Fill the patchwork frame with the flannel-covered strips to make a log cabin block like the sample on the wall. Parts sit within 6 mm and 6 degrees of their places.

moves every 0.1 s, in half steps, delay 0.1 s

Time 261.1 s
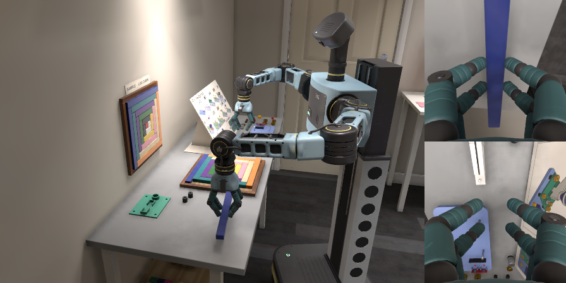C522 R540644652500600500404500527029t519477631i519522631m481522631r481477631e599587701 L512647477502600500599498489020t518518631i519482631m481482631r481518631e585585455

L499496614500422490500
L498498618503418491500
L498500618505418491500
L500500618507418491500
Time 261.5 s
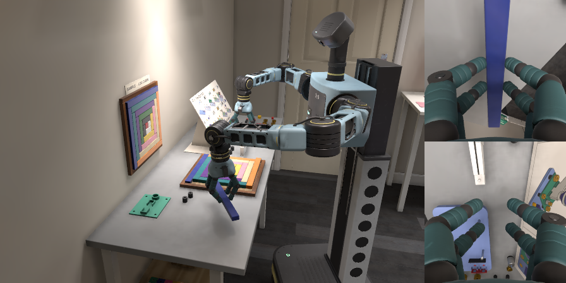C522 R540644652500600500404500527029t519477631i519522631m481522631r481477631e599587701 L511646497507600502594493535020t518518631i519482631m481482631r481518631e577582461

L500498618507418491500
L500498618507418493500e458498542
L500498618509418494500e462494541
L499500614510420496500
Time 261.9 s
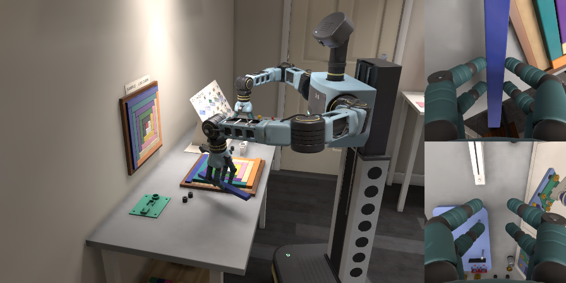C522 R540644652500600500404500527029t519477631i519522631m481522631r481477631e599587701 L511646518510599510565487574020t518518631i519482631m481482631r481518631e569583468

L501506599510430496500
L501512579508444497500
L500528549506464499500
L500540524
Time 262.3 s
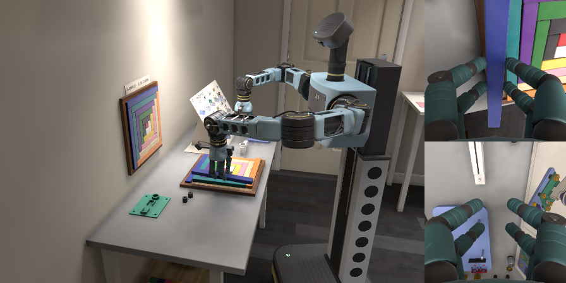C522 R540644652500600500404500527029t519477631i519522631m481522631r481477631e599587701 L510648535507598517531482593020t518518631i519482631m481482631r481518631e564582474

L501536506502492502500
L502522500
hold
L502502500
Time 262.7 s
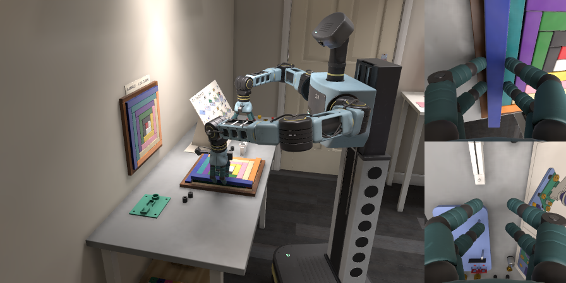C522 R540644652500600500404500527029t519477631i519522631m481522631r481477631e599587701 L510653536505598519526481595020t518518631i519482631m481482631r481518631e563585475

hold
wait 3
L503498495
hold
hold
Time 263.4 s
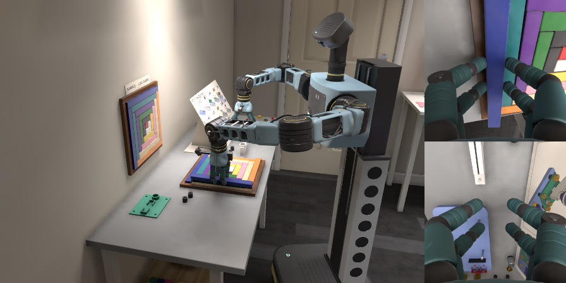C522 R540644652500600500404500527029t519477631i519522631m481522631r481477631e599587701 L510653536505598519526481595020t518518631i519482631m481482631r481518631e563585475

hold
hold
L502506500500500498500
L502512502
L502516502
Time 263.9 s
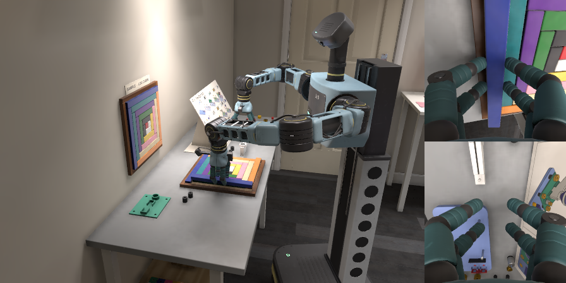C522 R540644652500600500404500527029t519477631i519522631m481522631r481477631e599587701 L510654536506598519526481595020t518518631i519482631m481482631r481518631e563585475

L503516504
L503510504
L503504506
L501500504
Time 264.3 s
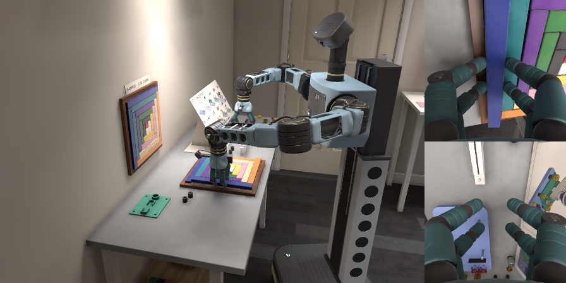C522 R540644652500600500404500527029t519477631i519522631m481522631r481477631e599587701 L510656537506598518526481595020t518518631i519482631m481482631r481518631e562587476

L496500503
L496502501
hold
L502504498
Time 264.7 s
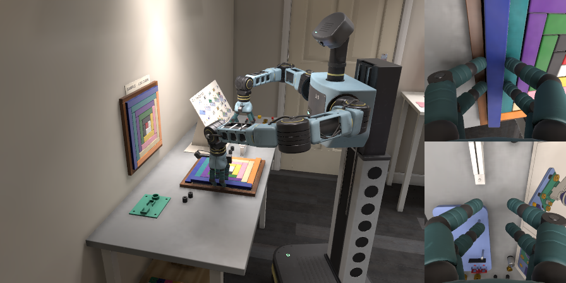C522 R540644652500600500404500527029t519477631i519522631m481522631r481477631e599587701 L509657538506598518526481595020t518518631i519482631m481482631r481518631e561587476

L502506498t500497499i500505499m500506498r500493497
hold
hold
hold
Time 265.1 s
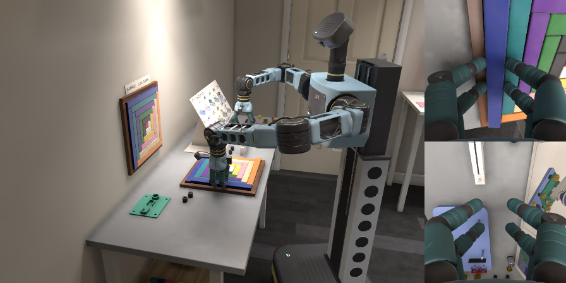C522 R540644652500600500404500527029t519477631i519522631m481522631r481477631e599587701 L509658537506598518526481595020t518518631i519482631m481482631r481518631e561587476

R504498489 Lt500498500i500504499m500504499r500495499
R506498475504500501500 L502496500t500499500i500502500m500501500r500498500
R514500439509502505500 L502486500t500501500i500499500m500499500r500501500
R520500401515504508500e416482472 L502472498t500503500i500497500m500497500r500503500
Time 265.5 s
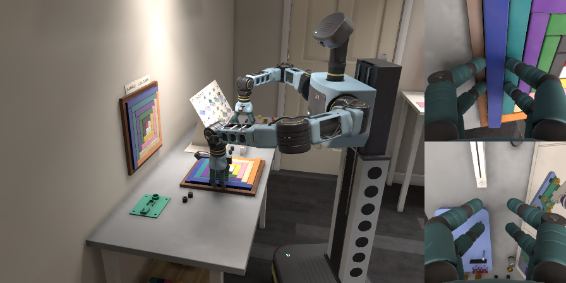C522 R540644649500600501404499527029t519477631i519522631m481522631r481477631e598587700 L509657537506598518526481595021t518518631i519481631m481481631r481518631e561587476

R527500370522506508500e374472448 L503444495
R530498353524506508500e344466419 L510424488498500500500i500497500e507462493
R533498346526504510500e333468386 L527430467496500501500t500501500r500502500
R535498346524504510500e340472355 L549452441492500501500t500501500m500499500
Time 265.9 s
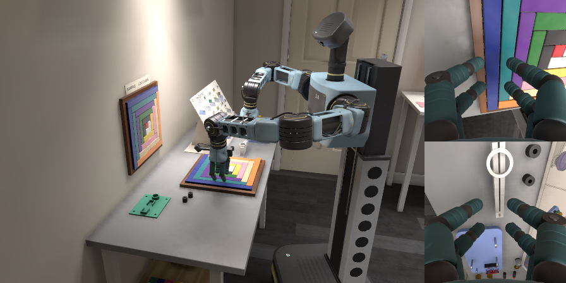C522 R544644628495599514405491530029t519477631i519522631m481522631r481477631e579583693 L510648536506598518526481595027t518521631i519478631m481479631r481521631e562584475

R533502357522502508500 L572476411490500502500
R529504373517502507500 L587490390486500502500
R520520413513502504500 L597496380486500502500
R512534451 L601498379485500505500
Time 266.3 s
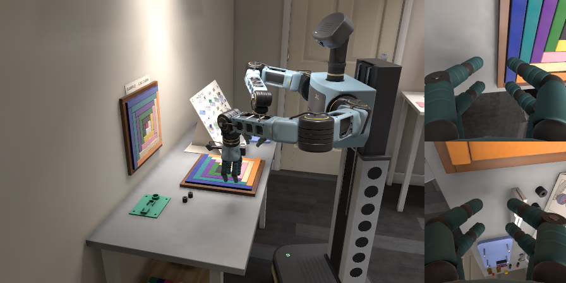C522 R549644604490596528406482529029t519477631i519522631m481522631r481477631e554579667 L522643521503599512526488596028t518522631i519477631m481478631r481522631e573580464

R507536483 L602500381484500503500
R503524495 L596500386484500503500
L583500403486500500500
L564500422490500500500
